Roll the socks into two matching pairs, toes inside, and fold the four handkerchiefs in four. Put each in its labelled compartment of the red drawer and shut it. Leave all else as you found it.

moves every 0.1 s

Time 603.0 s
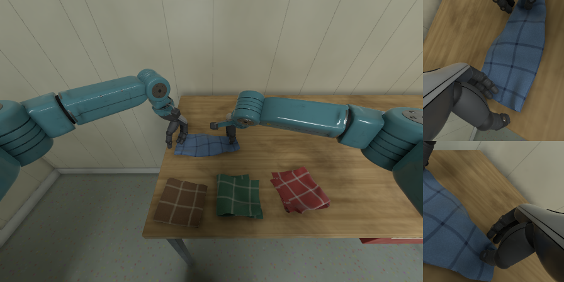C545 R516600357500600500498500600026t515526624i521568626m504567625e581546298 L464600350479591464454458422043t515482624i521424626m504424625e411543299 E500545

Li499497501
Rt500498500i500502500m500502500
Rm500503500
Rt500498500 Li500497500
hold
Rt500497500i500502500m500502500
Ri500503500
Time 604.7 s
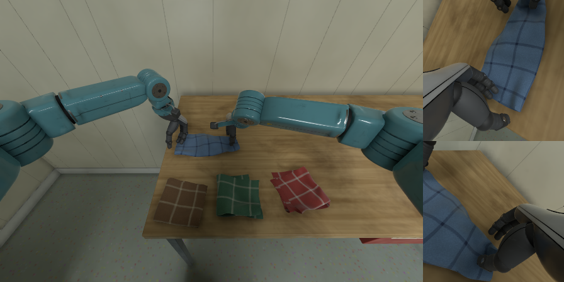C545 R516600357500600500498500600045t515517624i521577626m504577625e581546298 L464600350479591464454458422043t515482624i521424625m504424625e411543299 E500545

Rt500498500i500502500m500502500
Rt500497500i500502500m500503500
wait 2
R501499500
R501493500
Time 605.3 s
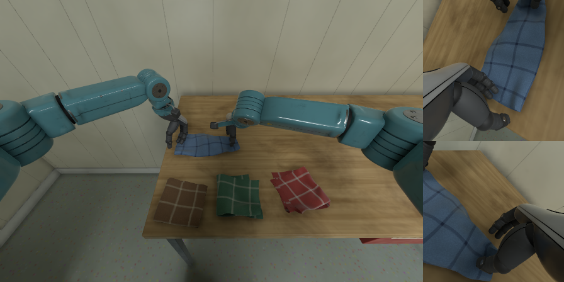C545 R516600357500600500498500600050t515514624i521579626m504579625e582546298 L464600350479591464454458422043t515482624i521424625m504424625e411543299 E500545

R502486499
R502482499
R502482499
R501482499 Li499498501
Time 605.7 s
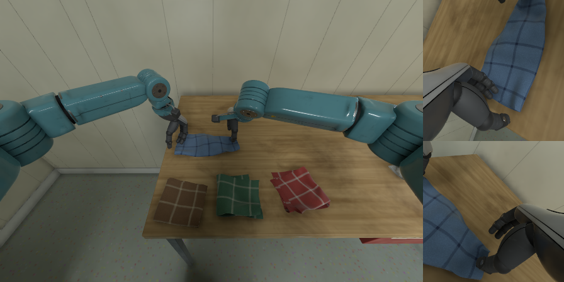C545 R517593357500600500498500600050t515514624i521579626m504579625e583543298 L464600350479591464454458422043t515482624i521424625m504424625e410543299 E500545

R501483498
R501490499
hold
hold
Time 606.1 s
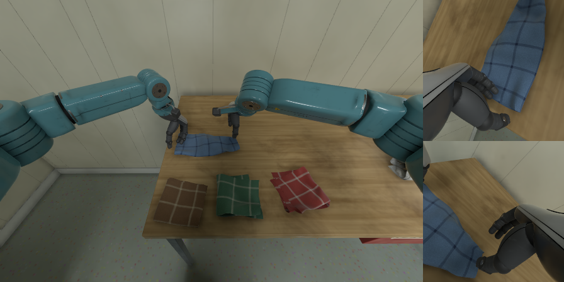C545 R517589356500600500498500600050t515514624i521579626m504579625e583540298 L464600350479591464454458422043t515482624i521424626m504424625e410543299 E500545

R500500500 Li500497500
R500500499499500500500t500501500m500499500 Li501497500
R500502497496499500500
R501505494491499499500i500499500
